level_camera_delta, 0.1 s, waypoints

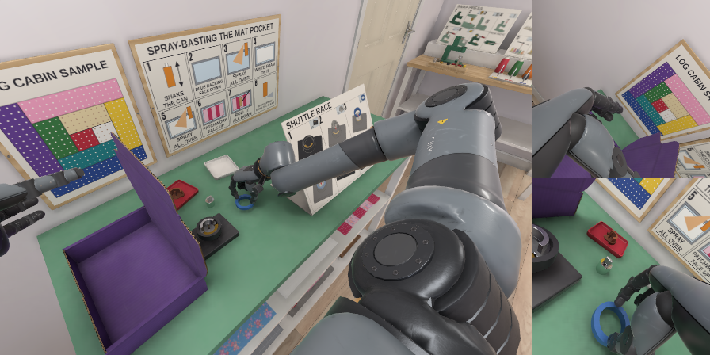R -66 564 541, -2 100 1, -82 -2 57, 21, tips 13 21 123, 26 74 125, 6 44 65, -13 41 58. L -328 255 267, 20 32 93, 90 -43 -4, 96, tips 17 13 122, 29 -106 123, 6 -107 125, -18 -107 121. Base. Camera 605, 0 66 75, 100 0 0

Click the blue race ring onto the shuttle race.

R486462482501499500486t507531490i498471490m500501498r500500500 L501499499500500500500 B500500500
